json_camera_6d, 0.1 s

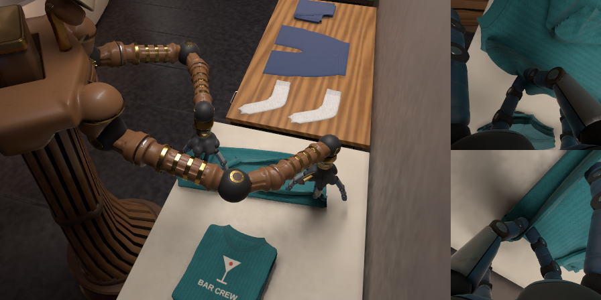R 377 180 1595, 0 70 72, 20 -70 68, 0, tips 0 -8 180, 116 0 177, 0 11 179, -116 0 177. L -96 73 1645, -5 77 63, 40 -56 73, 0, tips 0 9 179, 124 0 174, -1 -10 181, -116 0 177. Base. Camera 2131, 0 -70 -72
{"right": {"position": [0.377, 0.180, 1.595], "rotation": [-0.979, -0.148, 0.138, 0.202, -0.701, 0.684], "gripper": 0.000, "thumb": [0.000, -0.008, 0.180], "index": [0.116, 0.000, 0.177], "middle": [0.000, 0.011, 0.179], "ring": [-0.116, 0.000, 0.177]}, "left": {"position": [-0.096, 0.073, 1.645], "rotation": [-0.916, -0.289, 0.278, 0.398, -0.562, 0.725], "gripper": 0.000, "thumb": [0.000, 0.009, 0.179], "index": [0.124, 0.000, 0.174], "middle": [-0.001, -0.010, 0.181], "ring": [-0.116, 0.000, 0.177]}, "base": [0.000, 0.000, 0.000]}

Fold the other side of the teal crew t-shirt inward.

{"right": {"position": [0.378, 0.180, 1.602], "rotation": [-0.979, -0.147, 0.140, 0.203, -0.701, 0.683], "gripper": 0.000, "thumb": [0.000, 0.022, 0.159], "index": [0.116, 0.000, 0.177], "middle": [0.000, -0.028, 0.149], "ring": [-0.116, 0.000, 0.177]}, "left": {"position": [-0.094, 0.072, 1.662], "rotation": [-0.913, -0.290, 0.286, 0.403, -0.549, 0.732], "gripper": 0.000, "thumb": [0.000, -0.019, 0.159], "index": [0.129, 0.000, 0.171], "middle": [0.000, 0.032, 0.147], "ring": [-0.116, 0.000, 0.177]}, "base": [0.000, 0.000, 0.000]}
